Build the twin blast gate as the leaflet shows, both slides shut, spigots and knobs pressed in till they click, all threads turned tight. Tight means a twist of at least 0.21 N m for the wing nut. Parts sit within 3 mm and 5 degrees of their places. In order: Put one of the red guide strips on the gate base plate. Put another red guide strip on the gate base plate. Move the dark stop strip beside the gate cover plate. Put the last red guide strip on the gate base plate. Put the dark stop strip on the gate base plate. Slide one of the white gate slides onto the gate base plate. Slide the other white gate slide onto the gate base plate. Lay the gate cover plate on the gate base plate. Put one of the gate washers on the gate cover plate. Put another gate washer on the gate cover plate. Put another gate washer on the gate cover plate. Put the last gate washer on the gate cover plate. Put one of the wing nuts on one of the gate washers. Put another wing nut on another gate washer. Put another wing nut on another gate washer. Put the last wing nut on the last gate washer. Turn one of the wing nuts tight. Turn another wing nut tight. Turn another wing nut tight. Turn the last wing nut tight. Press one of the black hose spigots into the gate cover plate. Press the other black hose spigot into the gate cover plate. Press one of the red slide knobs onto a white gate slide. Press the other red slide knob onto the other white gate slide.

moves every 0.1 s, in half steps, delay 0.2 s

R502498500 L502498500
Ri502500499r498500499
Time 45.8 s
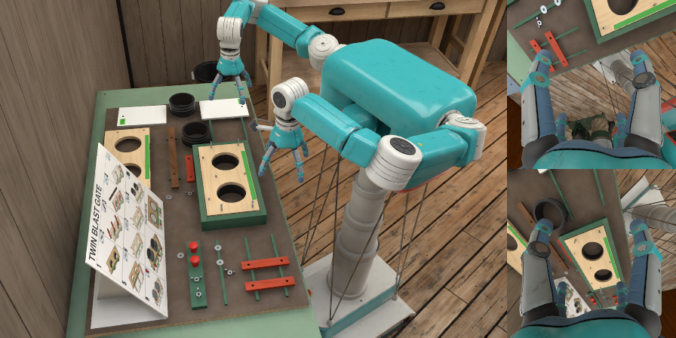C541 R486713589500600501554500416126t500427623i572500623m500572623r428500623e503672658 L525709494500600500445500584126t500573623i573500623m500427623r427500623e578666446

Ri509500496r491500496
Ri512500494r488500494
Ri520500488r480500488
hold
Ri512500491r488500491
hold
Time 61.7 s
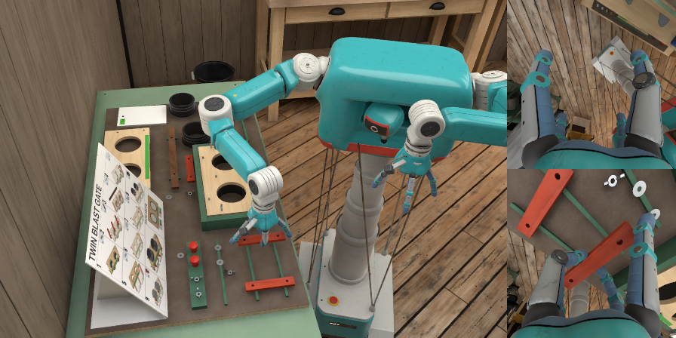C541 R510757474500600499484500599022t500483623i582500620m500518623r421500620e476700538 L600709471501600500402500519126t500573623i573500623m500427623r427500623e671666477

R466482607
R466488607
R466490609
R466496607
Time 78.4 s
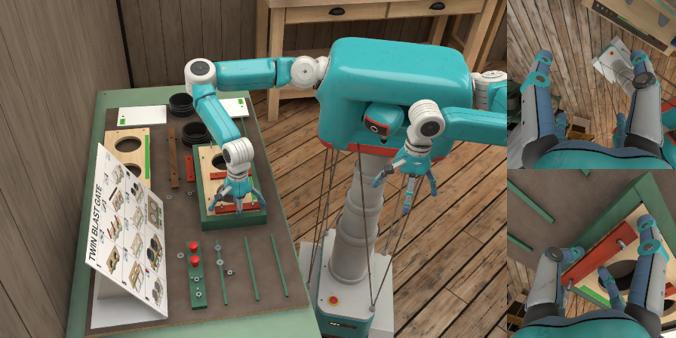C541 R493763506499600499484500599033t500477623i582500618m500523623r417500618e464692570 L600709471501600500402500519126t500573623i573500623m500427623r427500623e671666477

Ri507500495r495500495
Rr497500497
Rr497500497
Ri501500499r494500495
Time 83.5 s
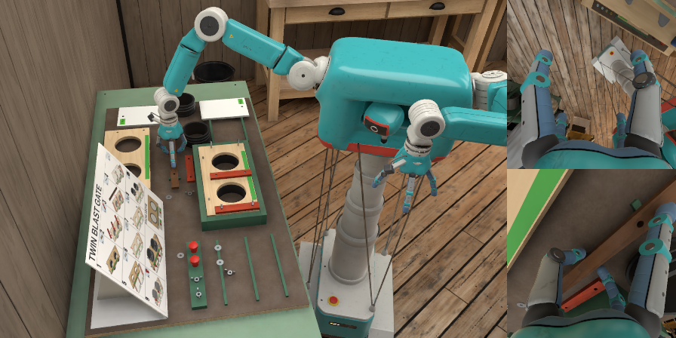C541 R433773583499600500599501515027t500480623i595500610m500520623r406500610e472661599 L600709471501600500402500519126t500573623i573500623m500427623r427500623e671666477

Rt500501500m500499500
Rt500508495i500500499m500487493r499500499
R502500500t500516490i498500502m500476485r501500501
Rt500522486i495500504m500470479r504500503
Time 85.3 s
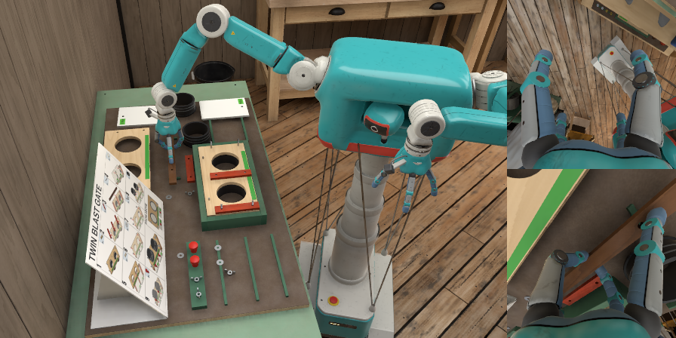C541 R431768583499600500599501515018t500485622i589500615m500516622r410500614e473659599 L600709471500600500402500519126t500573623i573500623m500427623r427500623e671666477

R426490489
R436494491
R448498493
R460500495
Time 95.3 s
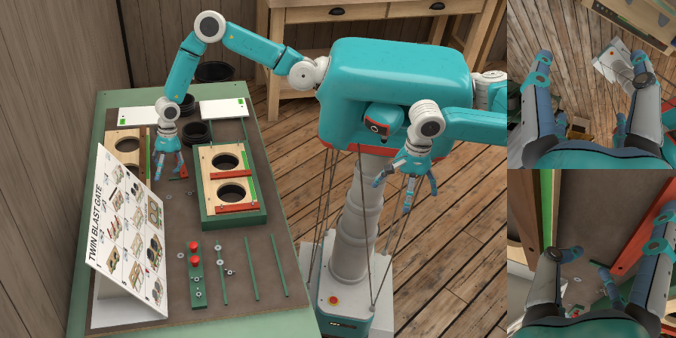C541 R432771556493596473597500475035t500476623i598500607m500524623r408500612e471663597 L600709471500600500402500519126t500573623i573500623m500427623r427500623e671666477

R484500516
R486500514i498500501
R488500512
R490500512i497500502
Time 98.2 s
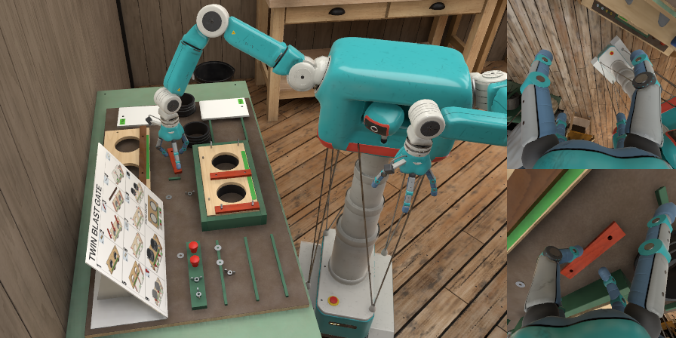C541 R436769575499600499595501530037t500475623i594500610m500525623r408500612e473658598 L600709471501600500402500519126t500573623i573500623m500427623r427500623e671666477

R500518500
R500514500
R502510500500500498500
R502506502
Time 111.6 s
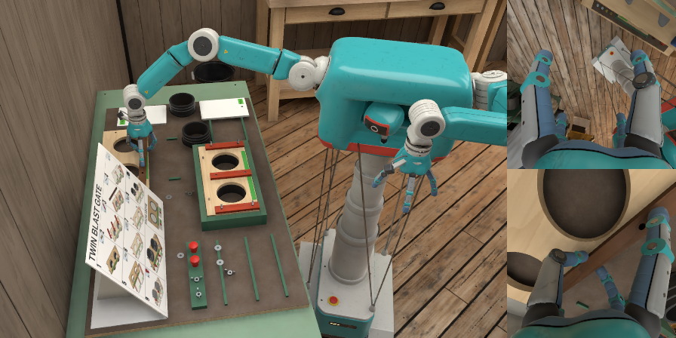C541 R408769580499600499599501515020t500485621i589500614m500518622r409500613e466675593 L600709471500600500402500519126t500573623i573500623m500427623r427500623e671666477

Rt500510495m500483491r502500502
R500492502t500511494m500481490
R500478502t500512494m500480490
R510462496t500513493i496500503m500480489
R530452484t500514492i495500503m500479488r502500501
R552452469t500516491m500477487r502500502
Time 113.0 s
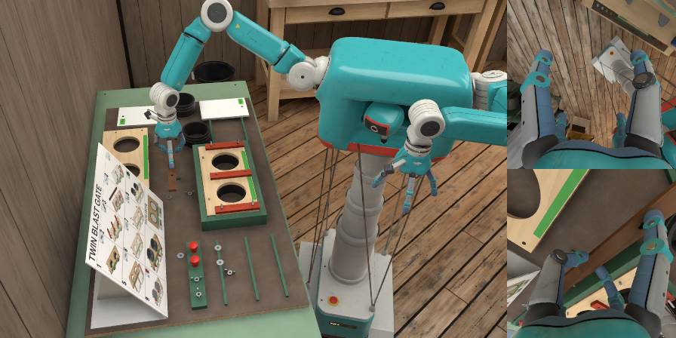C541 R439756562499600499599501515018t500485621i586500616m500517622r412500615e476652597 L600709471501600500402501519126t500573623i573500623m500427623r427500623e671666477

R573500455
R561502465
R550504471
R538506479
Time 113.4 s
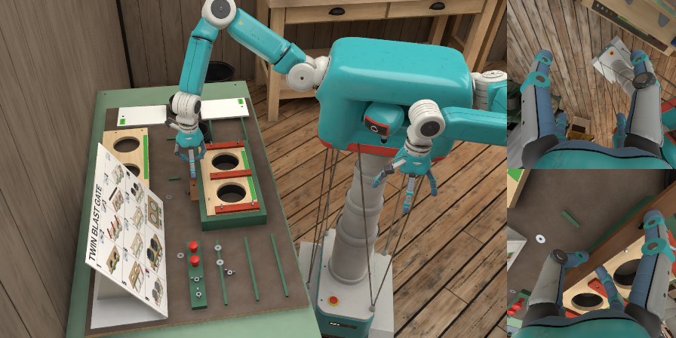C541 R456756551499600499599501515018t500485621i586500616m500517622r412500615e477650595 L600709471501600500402501519126t500573623i573500623m500427623r427500623e671666477

R522508488
R512508496
hold
hold
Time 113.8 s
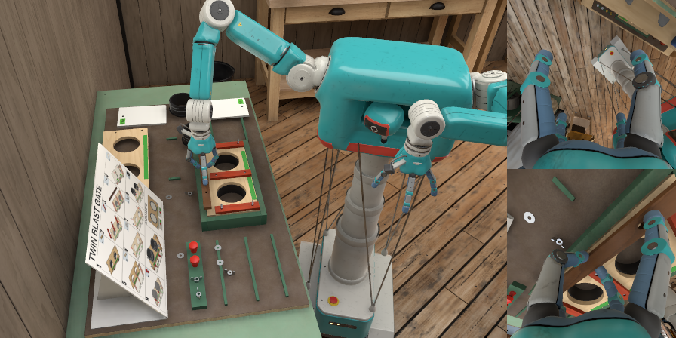C541 R465758546500600499599500515018t500485621i586500616m500517622r412500615e476652594 L600709471501600500402500519126t500573623i573500623m500427623r427500623e671666477

R500498500
hold
hold
R500498502500500502500
R502500502500496504500
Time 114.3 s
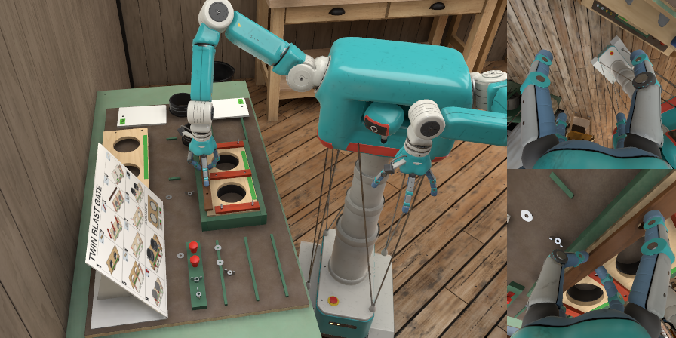C541 R465759545500600499599500515018t500485621i586500616m500517622r412500615e476653594 L600709471501600500402500519126t500573623i573500623m500427623r427500623e671666477

R504502502
R502506500500498502500
R502510500
R500510502
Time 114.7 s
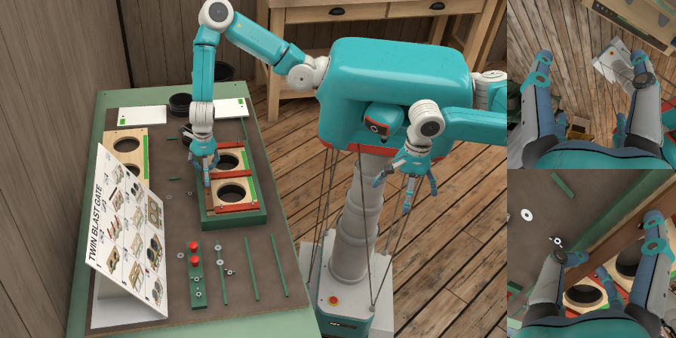C541 R466760546498600499599502517018t500485621i586500616m500517622r412500615e475653594 L600709471501600500402500519126t500573623i573500623m500427623r427500623e671666477

R500506502
R500506502
R500508502
R500510502
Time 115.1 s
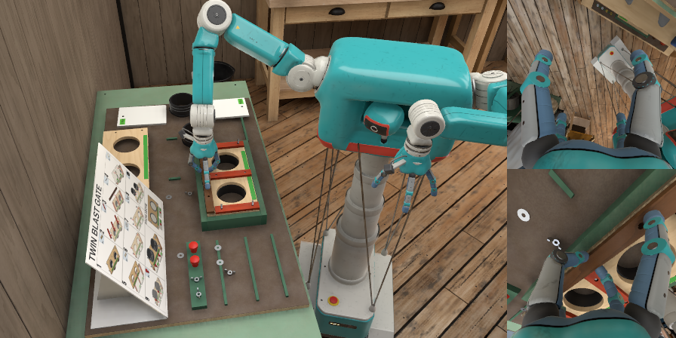C541 R466762546498600499598502517018t500485621i585500616m500517622r411500615e474654593 L600709471501600500402500519126t500573623i573500623m500427623r427500623e671666477

hold
hold
R500498500
hold
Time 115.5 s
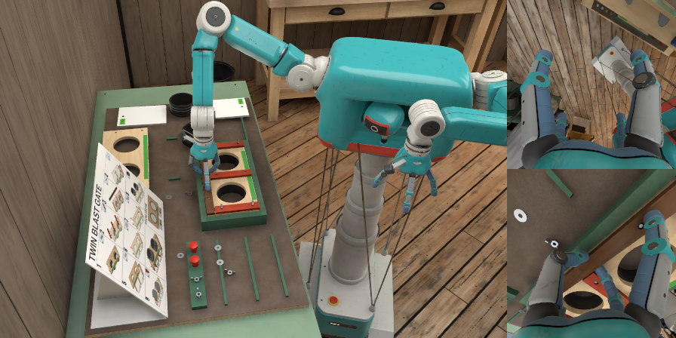C541 R466763546498600499598502517018t500485621i586500616m500517622r411500615e474656593 L600709471500600500402500519126t500573623i573500623m500427623r427500623e671666477

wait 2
R500498502
hold
Rt500510495i498500501m500485493r501500501
Rt500499500i500500501m500499500r499500500
Rt500499500i500500501m500501500
Rt500498500i499500500m500503500
R500498500t500498500i501500499r501500501
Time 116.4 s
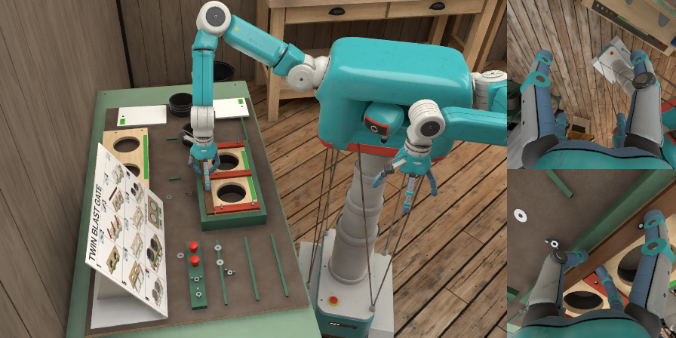C541 R466763546498600499598502517021t500484622i586500616m500518622r411500615e474656593 L600709471501600500402500519126t500573623i573500623m500427623r427500623e671666477

Ri501500499m500502500r502500502
Ri499500500r503500502
R500498502r502500501
Rr502500501
R500498502i499500501r498500499
Rr497500498
hold
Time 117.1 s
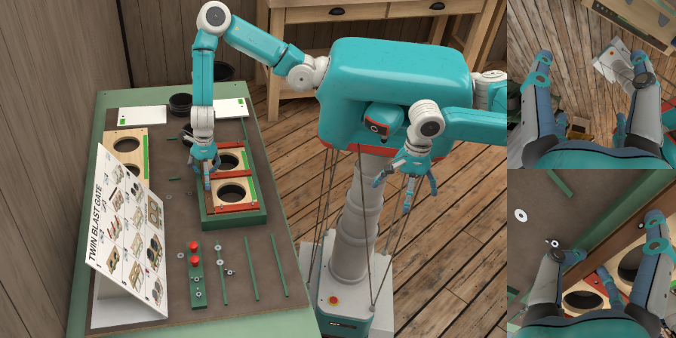C541 R466763546498600499598502517026t500481622i586500616m500521622r410500614e474656593 L600709471501600500402500519126t500573623i573500623m500427623r427500623e671666477

Rr501500501
R500488500
R500472500
R500458502t500499500i502500498m500501500r499500499
R500456502t500497500i507500496m500502500r496500497
R502462502t500496501
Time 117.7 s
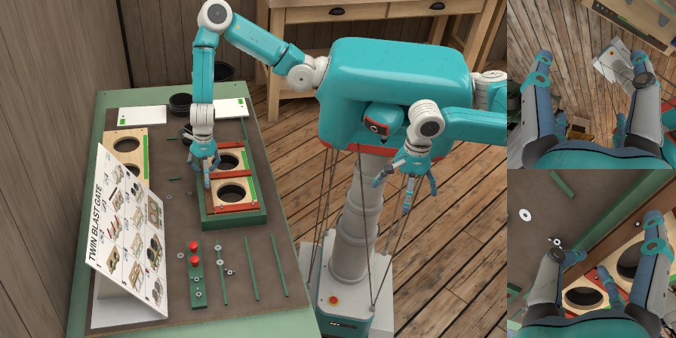C541 R465760545498600499598502517026t500481622i586500616m500521622r411500614e475654593 L600709471501600500402501519126t500573623i573500623m500427623r427500623e671666477

R504474502i506500496m500502501r494500495
R504484502i504500496r496500497
R502492502r497500497
Rr498500498
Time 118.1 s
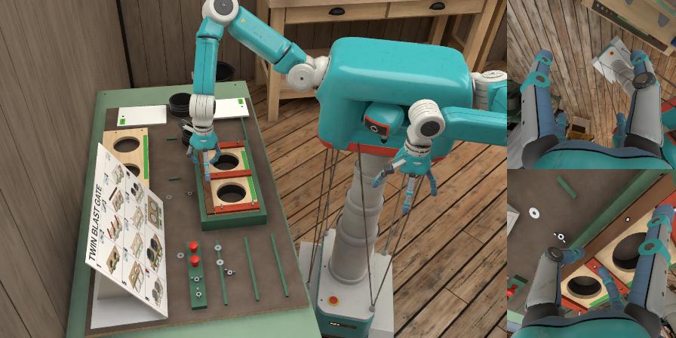C541 R466753546498600499598502517032t500478623i593500611m500523623r407500611e479648595 L600709471501600500402501519126t500573623i573500623m500427623r427500623e671666477

Ri502500498
Ri502500498
Ri502500498 B497500504
Ri502500498 B487500515
B475499533
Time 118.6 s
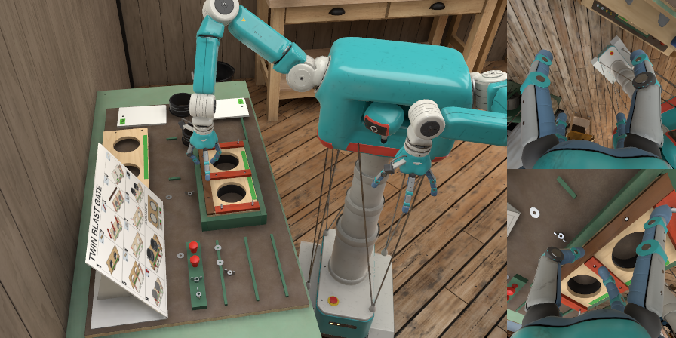C541 R466753546498600499598502517033t500477623i592500613m500523623r404500609e479647595 L600709471501600500402500519126t500573623i573500623m500427623r427500623e671666477

R502496508 L504494510 B463498554
R502496504i504500497 B453498567
L502498502 B446498578
R500498500 B446499584
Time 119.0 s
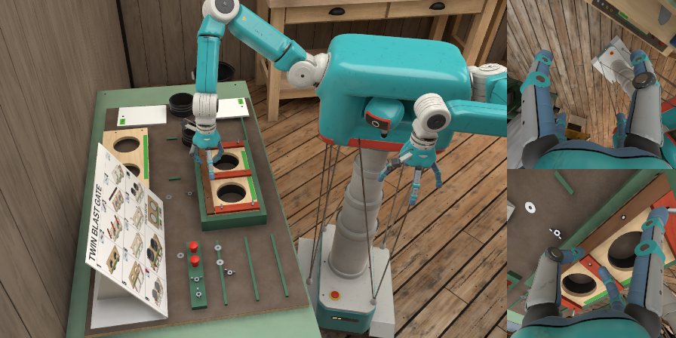C541 R469753547498600499597502523033t500477623i590500614m500523623r404500609e479647597 L607709480501600500401501513126t500573623i573500623m500427623r427500623e678666490

Ri503500497 B446500587
Ri503500497 L502498500 B452501581
Ri503500497 B460502574
R500498498i502500498 B472504562
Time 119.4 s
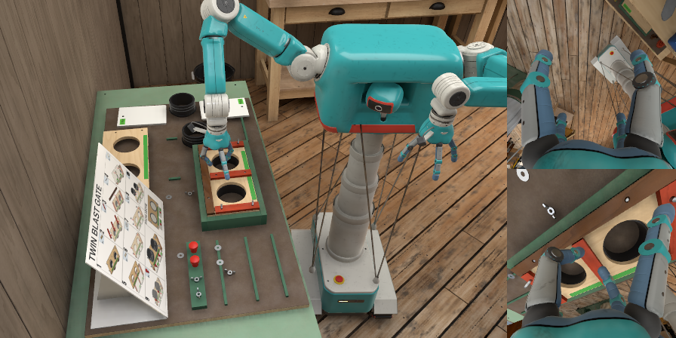C541 R477753545498600499592502539033t500477623i594500611m500523623r404500609e478648596 L625709504500600500400500496126t500573623i573500623m500427623r427500623e693666525

L500500496 B485504543
R500498496 B492504519
R496500502i502500498 L494498498 B491503495
Ri504500496 B485504475
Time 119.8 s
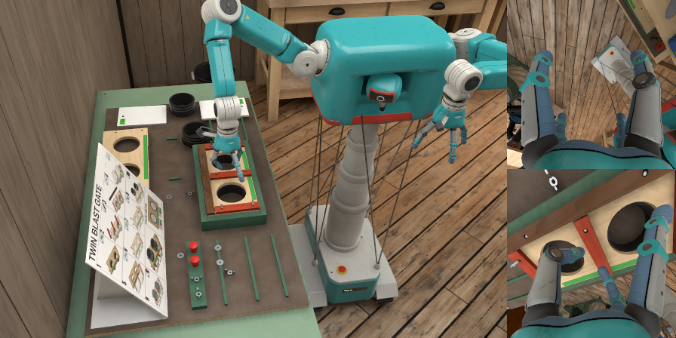C541 R485752540498600498586502550033t500477623i592500612m500523623r404500609e480648591 L637709518500600500401500483126t500573623i573500623m500427623r427500623e702666547

R498496512 L496494510 B480504460
R498496508 B476502452
R498498500 B473501443
B471500432
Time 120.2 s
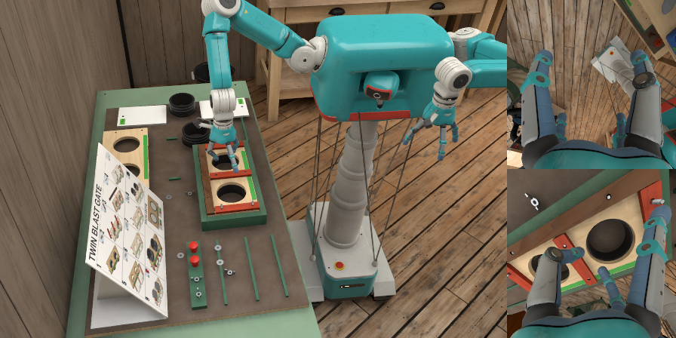C541 R479753557498600499590502544033t500477623i592500612m500523623r404500609e478647607 L629709522500600500400500491126t500573623i573500623m500427623r427500623e696666547

R500496506 L500496504 B469499426
B469496424
B470495419
R500500498 L498498498 B473494418
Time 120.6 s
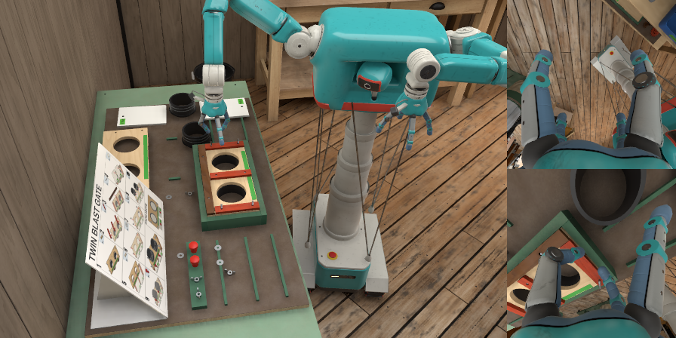C541 R471753593498600499596502528033t500477623i592500612m500523623r404500609e479647642 L613709533501600500400501508126t500573623i573500623m500427623r427500623e683666547

B477493423
B481492431
B487491443
R500498498 B494490459
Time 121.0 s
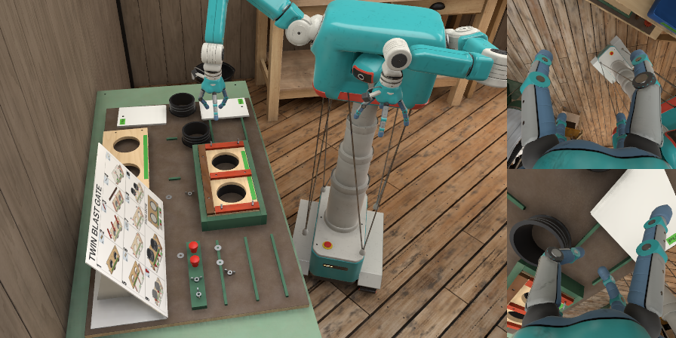C541 R469753627498600499599502513033t500477623i592500612m500523623r404500609e484647675 L599709546501600500403501523126t500573623i573500623m500427623r427500623e670666548

L500500498
R500498494 L502500496
hold
hold
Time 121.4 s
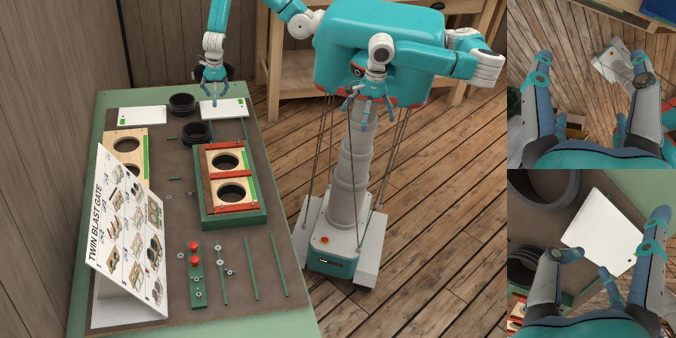C541 R469753645498600499600502503033t500477623i592500612m500523623r404500609e489647691 L590709552501600500405501533126t500573623i573500623m500427623r427500623e661666547

L502496506
hold
R500498498
hold
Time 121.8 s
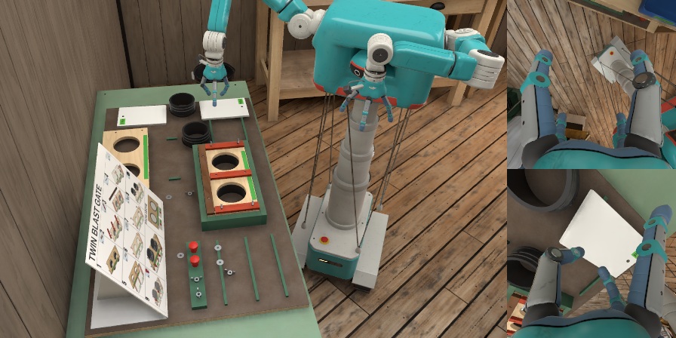C541 R469753646498600500600502502033t500477623i592500612m500523623r404500609e489647692 L590709552501600500406501533126t500573623i573500623m500427623r427500623e661666546

hold
R506496504500482500500t500498500m500501500 B500500500
R510496506500464500500t500490500m500510500
R514496510500446500500t500482500m500518500
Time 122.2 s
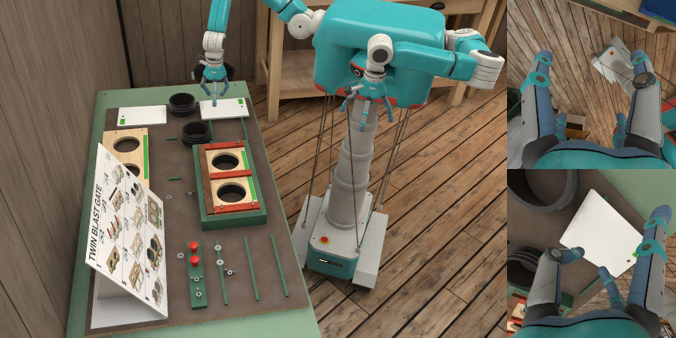C541 R469753645498600500600502502033t500477623i592500612m500523623r404500609e489647692 L590709552501600500406500533126t500573623i573500623m500427623r427500623e661666546

R516498508502432500500t500476500m500525500
R520500508502420500500t500473500m500528500
R522500512502414500500t500473500m500529499
R524502514502410500500t500477500m500526499
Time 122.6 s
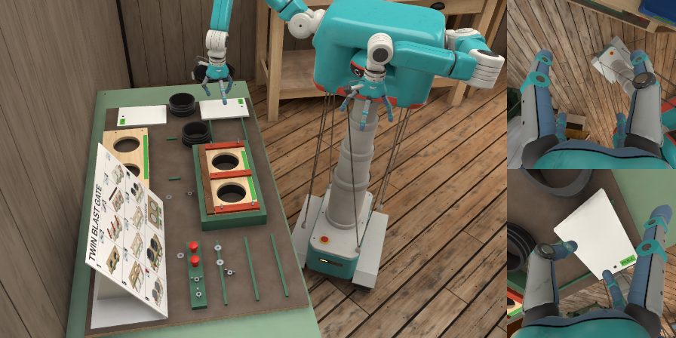C541 R472753647498600500592502539064t500461623i592500612m500538624r404500609e490646693 L590709552501600500406500533126t500573623i573500623m500427623r427500623e661666547

R524506512502410500500t500486500
R522510510502414500500t500491499m500509499
R520516510502418500500
R518524510500426500500
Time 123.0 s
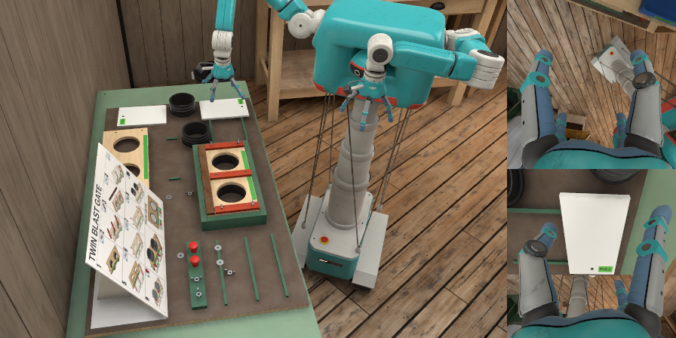C541 R476754649497600500549501587126t500431624i592500612m500570623r404500609e491645694 L590709552501600500406500533126t500573623i573500623m500427623r427500623e661666546

R516530510500438500500
R512534508500458500500
R508538504500474500500
R504532502500486500500
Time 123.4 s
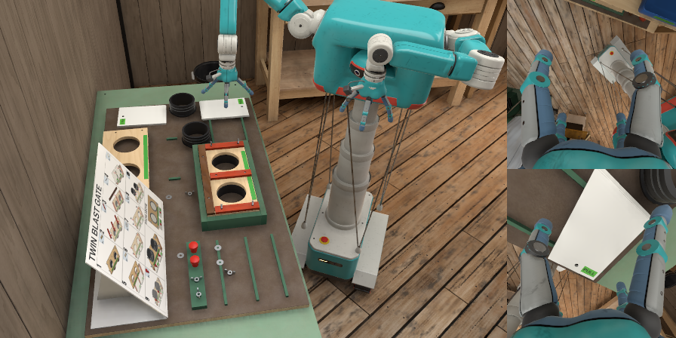C541 R480759651497600499497501600126t500427623i592500612m500573623r404500609e490647694 L590709552501600500406500533126t500573623i573500623m500427623r427500623e661666546

R502520502
R500508502
hold
R500498500
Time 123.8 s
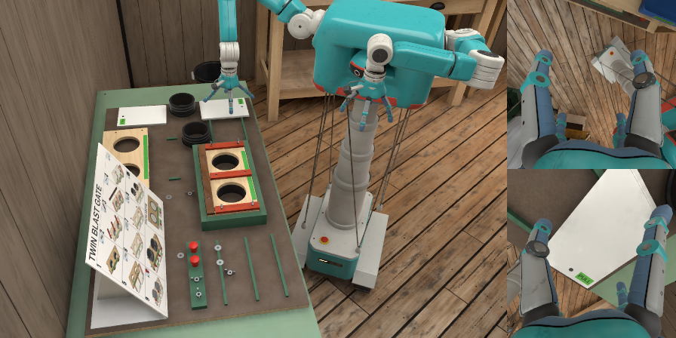C541 R481766652497600499484500599126t500427623i592500612m500573623r404500609e486653693 L590709552501600500406500533126t500573623i573500623m500427623r427500623e661666546

hold
hold
hold
hold
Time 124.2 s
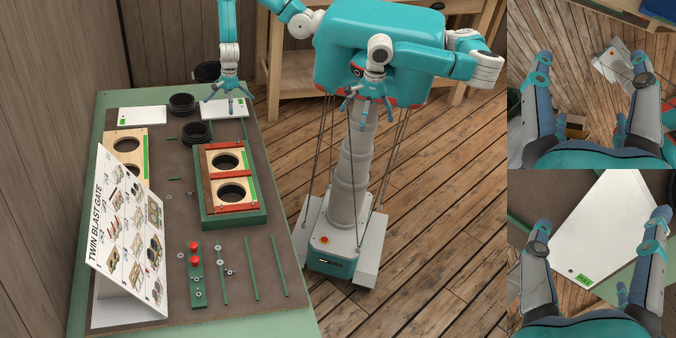C541 R481766652497600499484500599126t500427623i592500612m500573623r404500609e485653693 L590709552501600500406500533126t500573623i573500623m500427623r427500623e661666546

R500498500
hold
hold
hold
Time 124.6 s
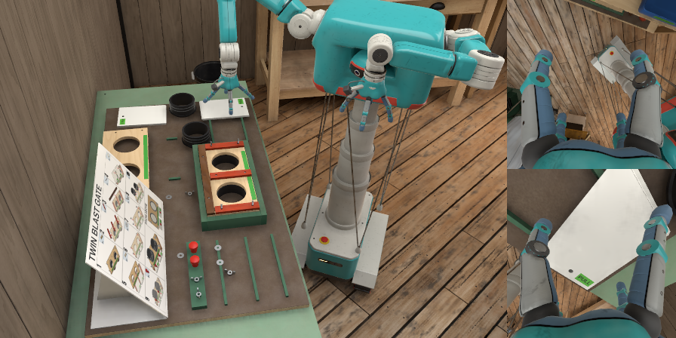C541 R481766652497600499484500599126t500427623i592500612m500573623r404500609e485653693 L590709552501600500406500533126t500573623i573500623m500427623r427500623e661666546

R500504500
R502512500500500502500
R502518502
R502518502
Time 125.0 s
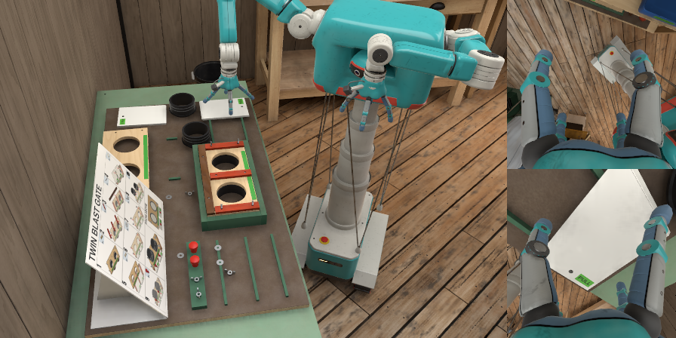C541 R481767651497600499484500599126t500427623i592500612m500573623r404500609e485654693 L590709552501600500406500533126t500573623i573500623m500427623r427500623e661666546

R500516502
R500514502
R500510500
R500506500
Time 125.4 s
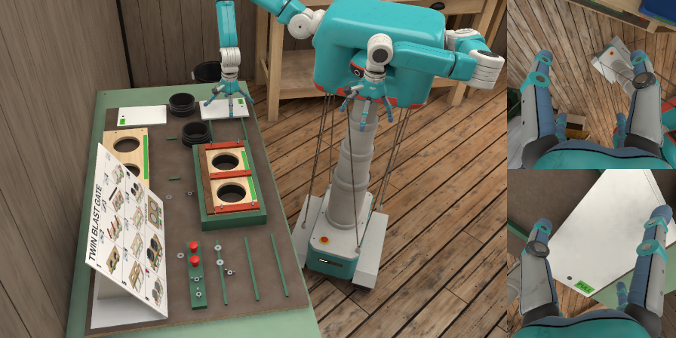C541 R481771652496600499484500599126t500427623i592500612m500573623r404500609e483658692 L590709552501600500406500533126t500573623i573500623m500427623r427500623e661666546

R500502500
R500500502
hold
hold
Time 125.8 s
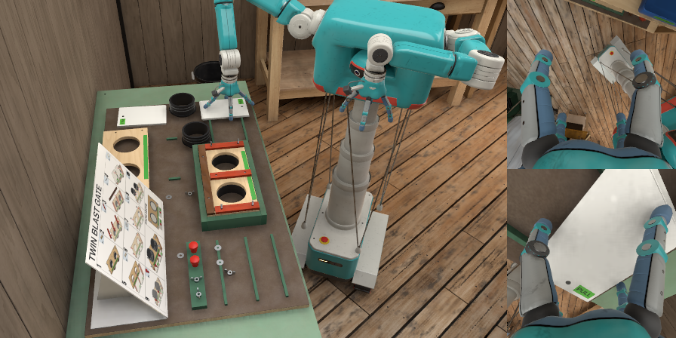C541 R481773651496600499484500599126t500427623i592500612m500573623r404500609e482660692 L590709552501600500406500533126t500573623i573500623m500427623r427500623e661666546

Rt500505500m500495500
Rt500506500m500494500
Rt500506500
Rt500505500m500495500
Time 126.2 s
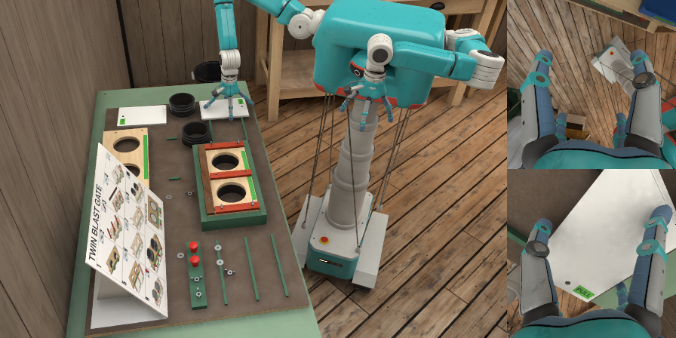C541 R481773652496600499484500599126t500428623i592500612m500572623r404500609e482660692 L590709552501600500406500533126t500573623i573500623m500427623r427500623e661666546

Rt500505502m500491502
Rt500519504i502500498m500470503r504500503
Rt500532502i499500501m500451498r505500504
Rt500537501i497500503m500446495r505500504
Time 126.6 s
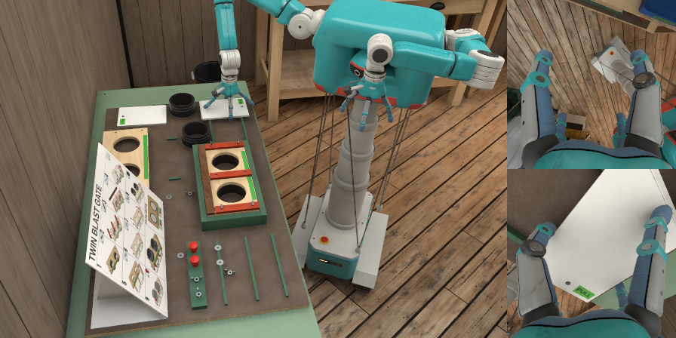C541 R481773652496600499484500599121t500433623i592500612m500567623r404500609e481660692 L590709552501600500406500533126t500573623i573500623m500427623r427500623e661666546

Rt500538499i496500503m500445493r505500504
Ri496500503r505500504
Ri496500503r506500504
Rr506500504
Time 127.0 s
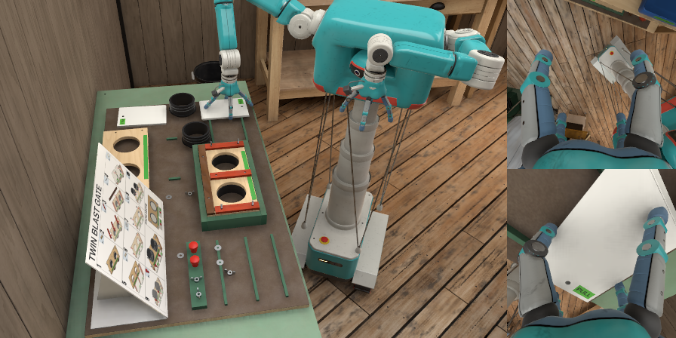C541 R481773652496600499484500599117t500434624i589500615m500565623r409500613e482660692 L590709552501600500406500533126t500573623i573500623m500427623r427500623e661666546

Rr506500504
R500496502r506500503
R502482502r506500503
R502464500
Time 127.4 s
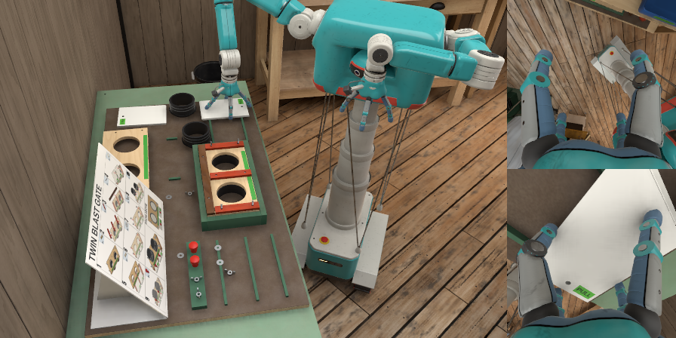C541 R481773651496600499484500599117t500435624i586500617m500565623r416500617e482660692 L590709552501600500406500533126t500573623i573500623m500427623r427500623e661666546

R502442496r505500503
R508428490
R522428468
R539436441
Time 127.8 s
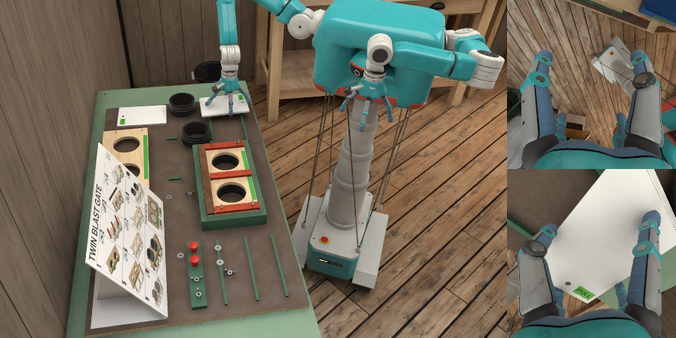C541 R481767651496600499484500599117t500435624i585500617m500565623r420500619e485654692 L590709552501600500406501533126t500573623i573500623m500427623r427500623e661666546

R547452421t500536499r503500501
R549466411
R549476407
R547480403498502500500r505500502
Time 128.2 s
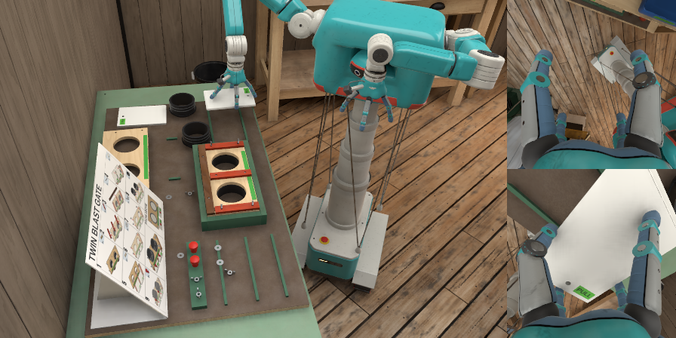C541 R489754640496600499484500599117t500435624i585500617m500565623r420500620e487651693 L590709552501600500406500533126t500573623i573500623m500427623r427500623e661666546

R541486403e441642437
R536488401e455636413
R530490396
R522494396
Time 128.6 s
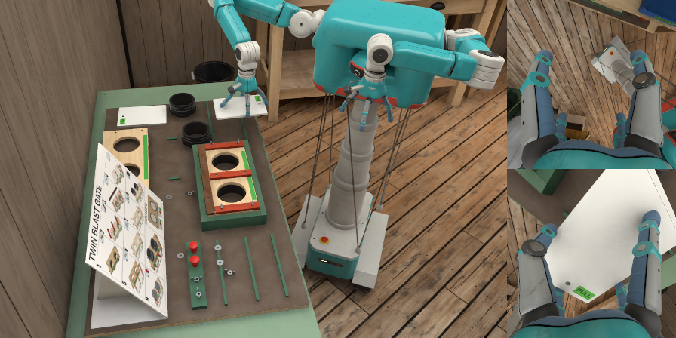C541 R499750620497600499485500599117t500435624i585500617m500565623r420500620e474676684 L590709552501600500406500533126t500573623i573500623m500427623r427500623e661666546

R516496394
R510496394
R504498398
R499500406
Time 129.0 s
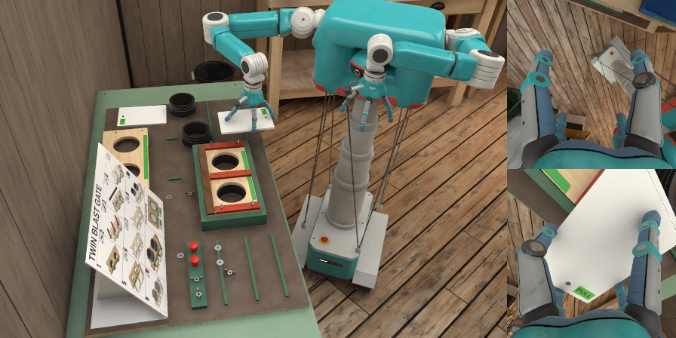C541 R503749597497600499485500599117t500435624i585500617m500565623r420500620e471697661 L590709552501600500406500533126t500573623i573500623m500427623r427500623e661666546

R497500418
R495500430
R495502442
R497502456500500500500
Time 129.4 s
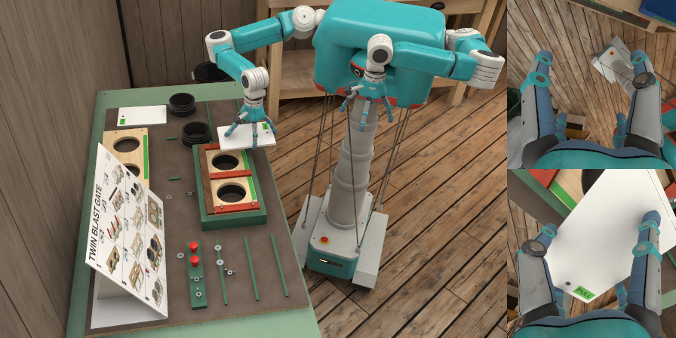C541 R503750576497600500485500599117t500435624i585500617m500565623r420500620e476704642 L590709551501600500406500533126t500573623i573500623m500427623r427500623e661666546

R498506474
R500506488
R500502498
R500498502
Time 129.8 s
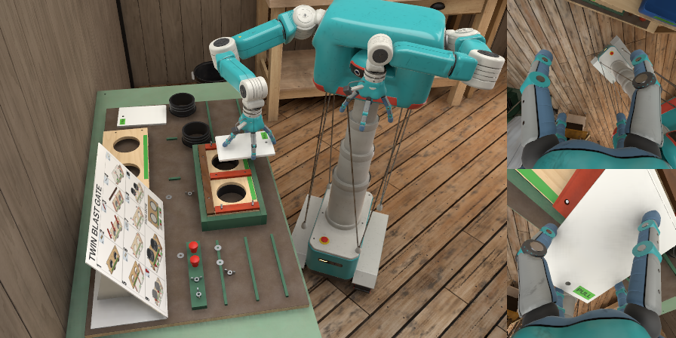C541 R502751566497600500485500599117t500435624i585500617m500565623r420500620e480705634 L590709551501600500406500533126t500573623i573500623m500427623r427500623e661666546

hold
hold
hold
hold
